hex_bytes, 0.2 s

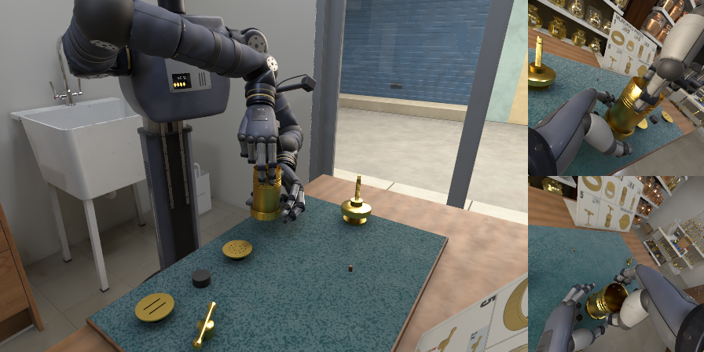R 4 266 654, 0 100 -1, -4 -1 -100, 49, tips 10 14 124, 25 78 126, 6 79 125, -10 43 56, -22 42 51. L 4 350 659, -61 41 -68, -74 0 67, 86, tips 15 1 124, 24 -102 125, 6 -99 125, -10 -41 60, -22 -40 54. Camera 1214, 0 39 92, 100 1 0

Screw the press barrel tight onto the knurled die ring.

7F97FC86F7FB7FB76FA4D7E57FB80D8007ED7F98008008008008008008008008008008008008008008001BE80080080080C85280A7FA8368048017E97FE7FE7FB7EE
